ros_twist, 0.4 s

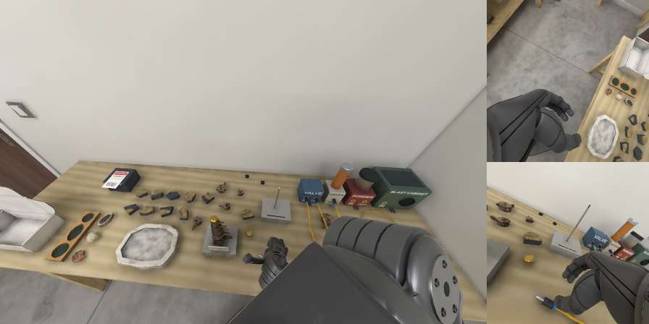R 237 -250 927, 18 4 -98, 42 -91 4, 30, tips 13 18 104, 20 61 105, 5 60 105, -9 33 56, -18 32 50. L 369 363 1233, 53 -62 -57, 11 -62 78, 30, tips 12 -18 104, 20 -60 105, 5 -61 105, -8 -34 55, -18 -33 50. Base. Head -36 43. Camera 117 -47 1577, 59 -43 -68, -59 -80 0

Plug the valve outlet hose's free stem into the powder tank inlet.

right_twist: {linear: {x: -0.004, y: 0.003, z: -0.013}, angular: {x: 0.00, y: 0.05, z: 0.00}}
right_gripper: {position: 0.030}
right_thumb: {thumb_x: 0.000, thumb_y: 0.000, thumb_z: 0.000}
right_index: {index_x: 0.000, index_y: 0.000, index_z: 0.000}
right_middle: {middle_x: 0.000, middle_y: 0.000, middle_z: 0.000}
right_ring: {ring_x: 0.000, ring_y: 0.000, ring_z: 0.000}
right_little: {little_x: 0.000, little_y: 0.000, little_z: 0.000}
left_twist: {linear: {x: 0.001, y: 0.000, z: 0.000}, angular: {x: 0.00, y: 0.00, z: 0.00}}
left_gripper: {position: 0.030}
left_thumb: {thumb_x: 0.000, thumb_y: 0.000, thumb_z: 0.000}
left_index: {index_x: 0.000, index_y: 0.000, index_z: 0.000}
left_middle: {middle_x: 0.000, middle_y: 0.000, middle_z: 0.000}
left_ring: {ring_x: 0.000, ring_y: 0.000, ring_z: 0.000}
left_little: {little_x: 0.000, little_y: 0.000, little_z: 0.000}
cmd_vel: {linear: {x: 0.000, y: 0.000}, angular: {z: 0.000}}
head: {pan: 0.00, tilt: 0.00}
